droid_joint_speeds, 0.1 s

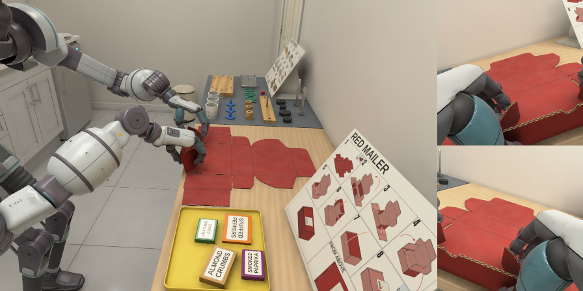R joints 60 40 -41 120 28 -67 57, 719 -78 908, 18 34 -92, 98 4 20, 40, tips 21 30 153, 30 95 155, 6 85 155. L joints 63 45 -45 121 27 -65 65, 716 97 909, 20 -35 -92, -98 -2 -21, 39, tips 22 -30 153, 30 -93 155, 6 -85 154. Torso joints 440. Base. Camera 847 -1011 1460, -3 88 -47, 100 4 3

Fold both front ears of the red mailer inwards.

[0.02, -0.05, -0.01, 0.03, -0.03, -0.06, 0.02, 0.71, 0.000, 0.011, 0.000, 0.000, 0.000, 0.000, 0.000, -0.018, 0.000, 0.02, -0.06, -0.02, 0.01, -0.04, -0.06, 0.02, 0.72, 0.000, -0.011, 0.000, 0.000, 0.000, 0.000, 0.000, 0.017, 0.000, 0.000, 0.000, 0.000, 0.00]
